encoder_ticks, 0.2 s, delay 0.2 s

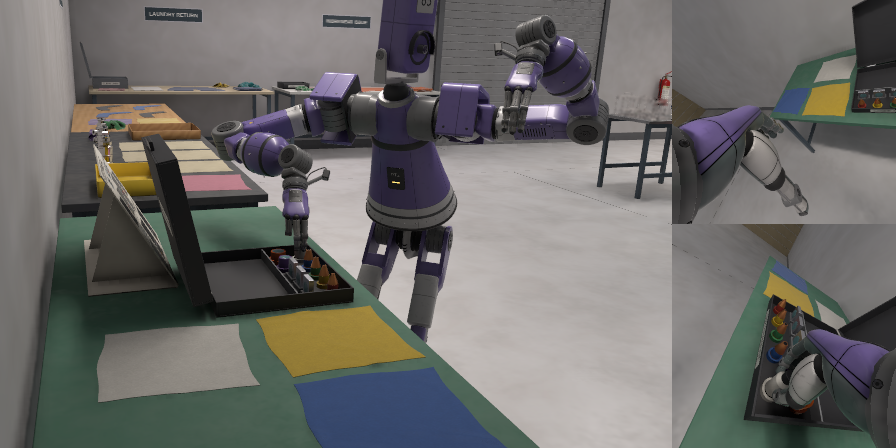R joints 84 60 -78 135 39 -65 53, 418 -120 50, 0 1 -100, 90 44 0, 20, tips 14 28 124, 24 64 126, 7 64 125, -10 43 55. L joints 40 91 37 121 98 -102 32, 351 364 383, 0 0 -100, -100 0 0, 96, tips 15 12 123, 21 -106 124, 4 -106 125, -13 -107 122. Torso joints 434. Base. Camera 1854 599 556, -88 -38 -27, -41 91 3
3006,2732,1156,3579,2492,1311,2657,20,14,28,124,24,64,126,7,64,125,-10,43,55,2503,3085,2466,3421,3165,893,2412,96,15,12,123,21,-106,124,4,-106,125,-13,-107,122,434,0,0,2048

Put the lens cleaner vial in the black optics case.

2995,2729,1152,3573,2478,1318,2658,5,16,43,120,22,54,123,6,59,123,-10,42,56,2503,3085,2466,3421,3165,893,2412,96,15,12,123,21,-106,124,4,-106,125,-13,-107,122,434,0,0,2048
